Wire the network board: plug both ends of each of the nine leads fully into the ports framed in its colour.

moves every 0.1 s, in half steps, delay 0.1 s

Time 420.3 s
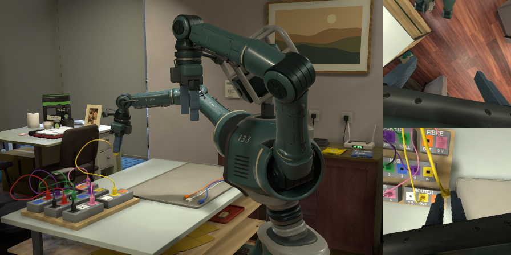C510 R420605729476597506526500597014e508546717 L499541542500600500520500402110e551513495

R446554461509524529500e479498486
R457568468511522527500e475502484
R470580477513522527500e468498477
R479580484514520525500e463494470
R491568491510516519500
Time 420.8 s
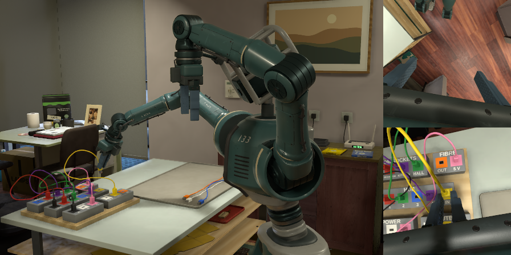C510 R406620719456587524547500588014e500545712 L499541542500600500520500402110e551513495

R498550496507512513500
R500526500
hold
hold
hold
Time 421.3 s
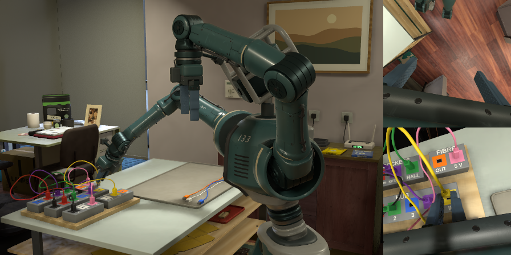C510 R405631718450580532554500584014e494545707 L499541542500600500520500402110e551513495

hold
hold
hold
R502508498
R502518498
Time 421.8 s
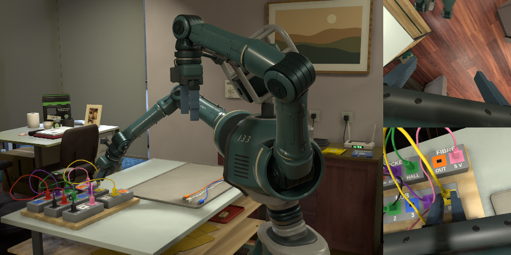C510 R405631718450580533554500584014e494545707 L499541542500600500520500402110e551513495

R502520498
R500516500
R500516500
R500516500
R500524500
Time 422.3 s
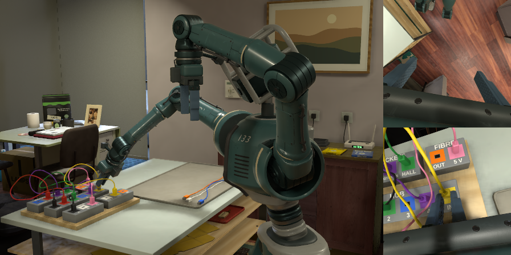C510 R405636718450580533554500584014e492547707 L499541542500600500520500402110e551513495

R500536500498500496500
R500544500497500494500
R500554502495498493500
R500550502
hold
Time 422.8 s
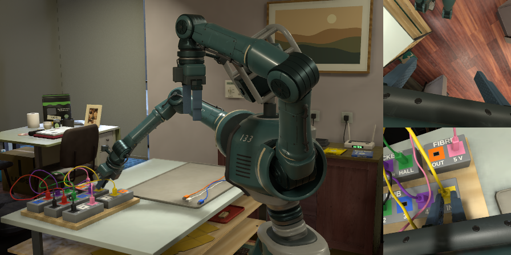C510 R405638718449579533555500584014e490549705 L501541541500600500519500402110e551513495

hold
R500532502497498494500
R500516500496498496500
R500506500498498496500
R500498500500500498500
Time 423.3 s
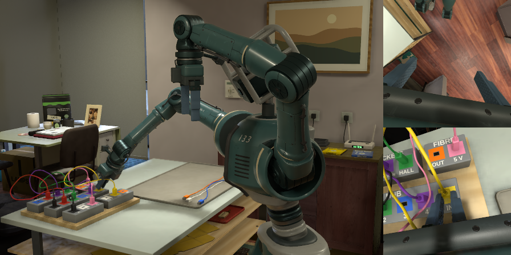C510 R405638718449580533554500584014e491548706 L499541541500600500520500402110e551513495

hold
hold
hold
R500498498500500500510
hold
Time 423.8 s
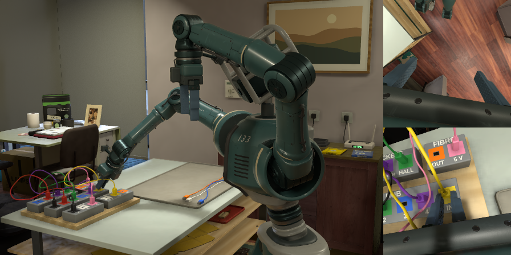C510 R405638718450580533554500584016e491548706 L499541542500600500520500402110e551513495

R500498500
hold
R504488498
R511464495498502498500
R517440496495512493500
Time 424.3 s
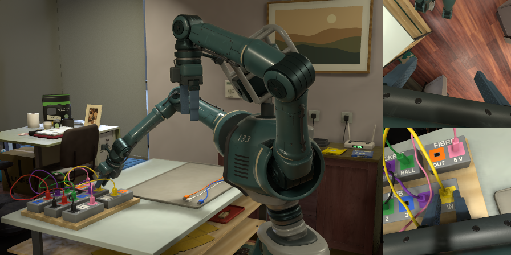C510 R405636718450580533555500584024e492547706 L499541542500600500520500402110e551513495

R525428494491522487500
R535424495488528483500
R543428496486530481500
R551434497484532482500
R558440500481532484500
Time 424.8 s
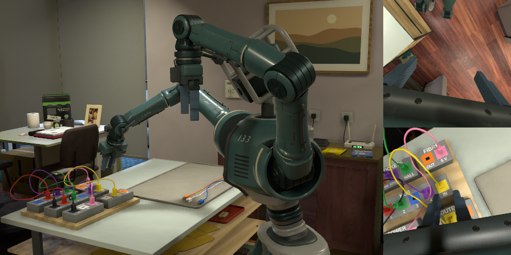C510 R414616716468589533572500570024e499539708 L499541542500600500520500402110e551513495

R568450503481530484500
R574458505481530484500
R579468510481532486500
R583478510481532488500
R585488512479532488500
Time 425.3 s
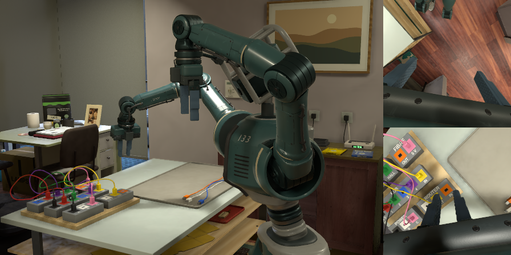C510 R434604717488597521589501546024e511535713 L499541541501600500520500402110e551513495

R585496512479532490500
R585504512479532492500
R585510512479532492500
R585516512479532492500
R583522514477532494500
